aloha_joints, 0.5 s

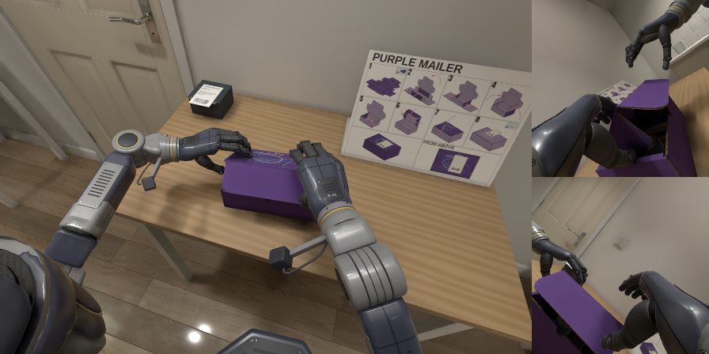R joints 9 -2 -48 130 -19 -51 13, 430 17 978, 62 27 -74, 67 30 67, 80, tips 15 -1 125, 21 95 126, 4 95 125, -13 95 122, -28 95 107. L joints 67 43 -69 77 120 -72 -82, 505 177 897, 23 -67 -71, -26 66 -71, 63, tips 15 -12 125, 21 -90 125, 4 -88 125, -12 -89 122, -28 -92 108. Torso joints 530. Base. Head 12 52. Camera 105 16 1384, 60 13 -79, 21 -98 0
[1.164, 0.755, -1.203, 1.340, 2.094, -1.252, -1.427, 0.65, 0.015, -0.012, 0.125, 0.021, -0.090, 0.125, 0.004, -0.088, 0.125, -0.012, -0.089, 0.122, -0.028, -0.092, 0.108, 0.162, -0.032, -0.835, 2.272, -0.330, -0.892, 0.231, 0.84, 0.015, -0.001, 0.125, 0.021, 0.095, 0.126, 0.004, 0.095, 0.125, -0.013, 0.095, 0.122, -0.028, 0.095, 0.107, 0.530, 0.000, 0.000, 0.000, 0.210, 0.906]

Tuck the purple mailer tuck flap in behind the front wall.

[1.165, 0.753, -1.203, 1.336, 2.092, -1.254, -1.430, 0.93, 0.015, 0.009, 0.123, 0.021, -0.098, 0.125, 0.004, -0.093, 0.125, -0.012, -0.092, 0.122, -0.027, -0.093, 0.107, 0.007, 0.104, -0.957, 2.173, -0.600, -1.013, 0.544, 0.84, 0.015, -0.001, 0.125, 0.021, 0.095, 0.125, 0.004, 0.095, 0.125, -0.013, 0.095, 0.121, -0.028, 0.095, 0.107, 0.530, 0.000, 0.000, 0.000, 0.209, 0.906]
